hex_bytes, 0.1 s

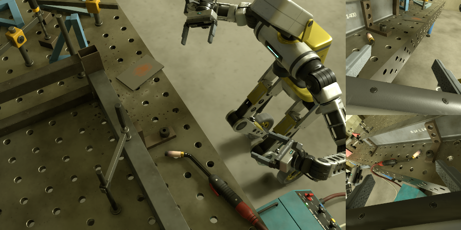R 28 1062 1113, -24 34 -91, -85 39 37, 110. L 250 1205 717, -77 21 60, 63 13 76, 110. Camera 1354, -5 81 58, 100 6 0

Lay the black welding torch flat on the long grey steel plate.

80080080080080080000079F74D7F47B574481F000
